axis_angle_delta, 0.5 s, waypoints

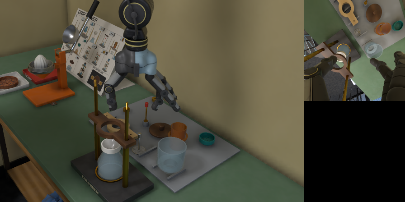R 629 31 248, 2 0 -100, 99 -17 2, 99, tips 0 -64 176, 30 115 164, 0 58 178, -30 117 163. Base. Camera 448 -808 771, 23 83 -51, 97 -23 6

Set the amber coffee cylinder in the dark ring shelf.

position: 16.2 7.1 -5.8; rotation: 0.03 0.17 0.99 5.2; gripper: 10.0; thumb: 0.0 0.1 0.0; index: 0.0 1.1 -0.9; middle: 0.0 0.1 0.0; ring: 0.0 0.8 -0.6
